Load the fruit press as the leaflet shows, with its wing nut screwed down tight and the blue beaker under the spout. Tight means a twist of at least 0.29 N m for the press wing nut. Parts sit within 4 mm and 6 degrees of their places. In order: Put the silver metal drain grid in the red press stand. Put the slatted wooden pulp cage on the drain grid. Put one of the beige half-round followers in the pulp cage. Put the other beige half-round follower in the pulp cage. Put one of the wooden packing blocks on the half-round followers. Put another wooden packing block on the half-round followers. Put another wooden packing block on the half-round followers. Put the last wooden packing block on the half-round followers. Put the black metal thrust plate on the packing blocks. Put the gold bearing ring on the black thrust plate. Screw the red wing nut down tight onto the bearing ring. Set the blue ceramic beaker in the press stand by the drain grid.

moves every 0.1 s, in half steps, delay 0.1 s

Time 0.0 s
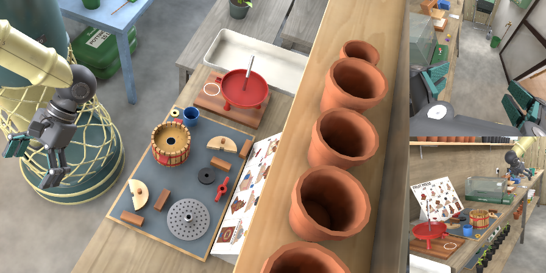C557 R408677337453562437419499559112e349558371

hold
R500496502
R500484502e500486500
R500470500e502470498
R500458500e502458500
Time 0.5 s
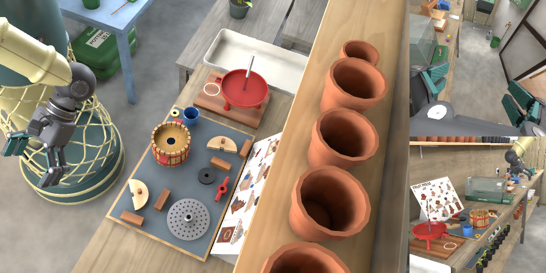C557 R408674337453562437419499559112e349556371

R500452502e498454504
R500448502e494454504
R500454500e498458502
R500458500e500460500
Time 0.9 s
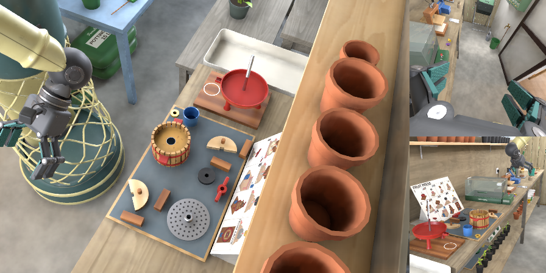C557 R408663337453562437419499559112e348547371

R502458500e500460500
R500458502e500460500
R500460502e500460500
R500464500e502462500
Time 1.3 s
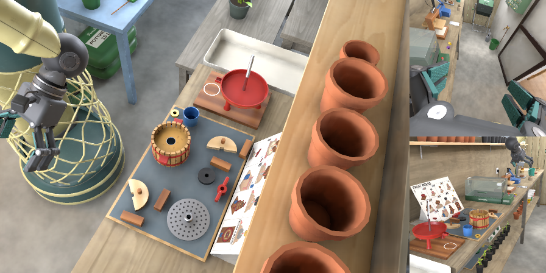C557 R408654337453562437419499559112e348537371

R500464500e502462500
R500462500e502460500
R500466502e504462496
R500478502e506474494
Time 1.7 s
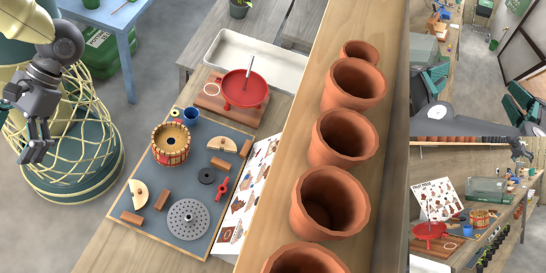C557 R408647337453562437419499559112e348529371

hold
hold
hold
hold
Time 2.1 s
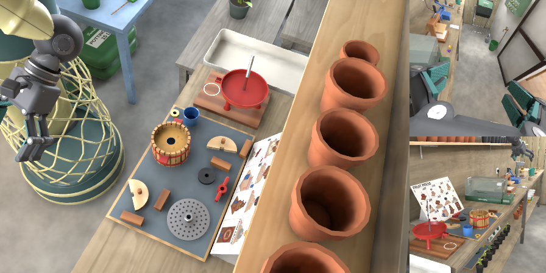C557 R408645337453562437419499559112e349526371

hold
B503500503
B513500515
B527501530
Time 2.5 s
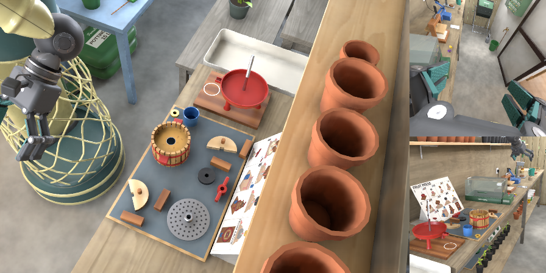C557 R409644337454562436419499558112e350526370

R512504498 B537501541
R516506499 B538501541
B530501534
B516500519
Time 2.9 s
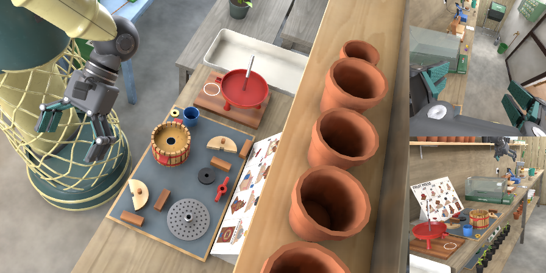C557 R441645337461562432413498548112e374526365

R482492505
hold
hold
R510504498
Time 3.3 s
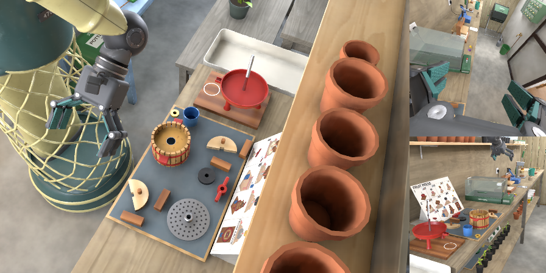C557 R443644339463562431412499547112e381525363

hold
hold
hold
hold
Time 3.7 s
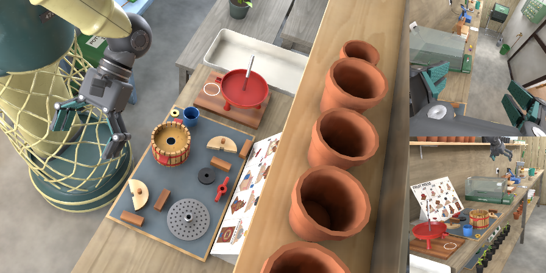C557 R445644338463562431412499547112e382526363

hold
R514516499500492500460
R524532501500482500460
R542554500502470498460e535524485
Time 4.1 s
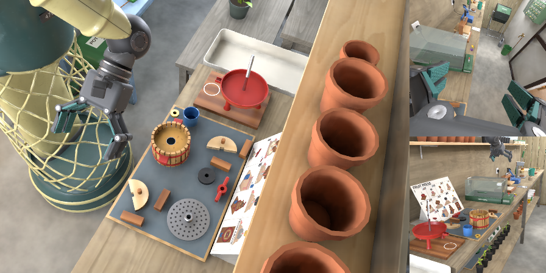C557 R446647338466562429410499543112e382526363

R558574498502458498500e543532478
R566588496504452498500e549540476
R568592497504450498500e549544476
R566592498504448498460e547548472
